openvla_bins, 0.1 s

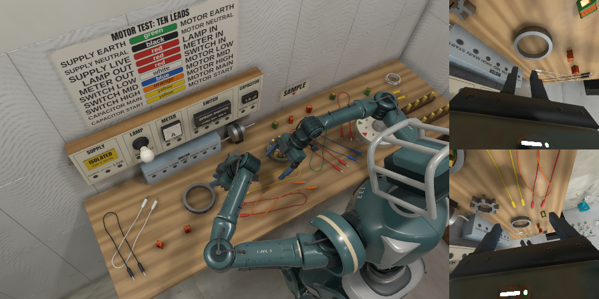R 188 58 1316, -52 64 57, 38 77 -52, 98. L -36 112 1296, -55 31 78, -31 78 -54, 26. Base. Camera 1288, -1 -56 -83

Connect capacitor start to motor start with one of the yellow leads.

118 136 136 128 128 128 136 128 128 129 128 128 128 61 128 128 128
